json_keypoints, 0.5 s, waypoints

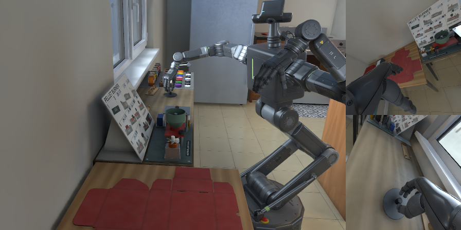R 404 -571 42, 0 0 -100, 80 60 0, 24, tips 15 28 124, 24 67 126, 6 67 125, -10 40 66, -22 39 59. L 327 427 334, 0 0 -100, -100 0 0, 96, tips 15 12 123, 21 -106 124, 4 -106 125, -13 -107 122, -28 -104 102. Base. Camera 962 1341 630, -27 -89 -36, -96 28 2
{"right": {"points": [403.9, -571.4, 161.9, 386.7, -584.3, 41.8, 421.9, -558.1, 42.0], "thumb": [15.0, 27.6, 124.4], "index": [23.7, 66.5, 125.8], "middle": [6.3, 66.6, 125.1], "ring": [-10.3, 40.3, 65.9], "little": [-21.7, 39.4, 59.5]}, "left": {"points": [326.7, 427.3, 454.3, 268.7, 427.2, 334.3, 384.7, 427.2, 334.3], "thumb": [15.0, 12.0, 123.1], "index": [21.1, -105.6, 124.2], "middle": [4.0, -106.2, 125.3], "ring": [-12.6, -106.9, 121.5], "little": [-28.2, -104.4, 102.2]}, "base": [0.0, 0.0, 0.000]}

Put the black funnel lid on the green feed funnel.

{"right": {"points": [404.5, -571.0, 145.9, 386.4, -584.3, 25.9, 422.2, -558.1, 25.8], "thumb": [15.2, 27.1, 124.4], "index": [23.7, 66.6, 125.9], "middle": [6.3, 66.1, 125.2], "ring": [-9.4, 39.4, 65.2], "little": [-21.4, 39.2, 59.8]}, "left": {"points": [327.4, 428.1, 454.0, 269.3, 427.9, 334.1, 385.3, 427.9, 334.0]}, "base": [0.0, 0.1, 0.000]}
